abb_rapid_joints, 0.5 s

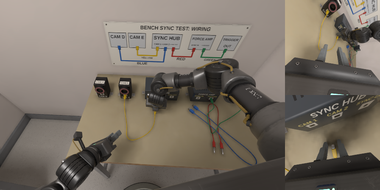R joints 71 19 -108 81 -60 -36 -10, 580 -192 19, 35 -13 -93, -35 -94 0, 31. L joints 13 34 -72 136 28 -56 -118, 384 51 161, 66 -55 -51, -14 -76 64, 32. Torso joints 817. Base. Camera 125 -15 727, 62 -13 -78, -20 -98 0
T_ROB_R: MoveAbsJ [71.3,19.2,-107.8,80.7,-59.8,-35.5,-9.9], vmax, fine, tool0;
T_ROB_R: g_MoveTo 30.7;
T_ROB_L: MoveAbsJ [12.8,34.1,-72.3,135.6,27.8,-55.9,-117.7], vmax, fine, tool0;
T_ROB_L: g_MoveTo 31.7;
Set_torso [816.6];
Set_base [0.0,0.0,0.0];

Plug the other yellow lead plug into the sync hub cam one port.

T_ROB_R: MoveAbsJ [71.2,19.1,-107.9,80.4,-59.4,-35.6,-10.3], vmax, fine, tool0;
T_ROB_R: g_MoveTo 0.0;
Set_base [0.1,0.0,0.0];
